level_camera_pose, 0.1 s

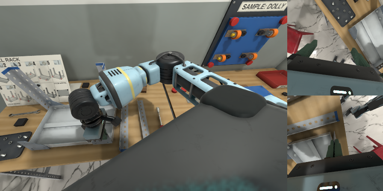R -168 455 168, 3 100 -8, 7 -8 -99, 2. L -537 334 -10, -25 94 24, 69 -1 73, 110. Base. Head -32 49. Camera 576, 0 75 66, 100 0 0
R458614292503600492507492401002 L366584248475594524569499573110 B500500500 E500500

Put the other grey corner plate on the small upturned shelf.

R455619293502600491508491401000
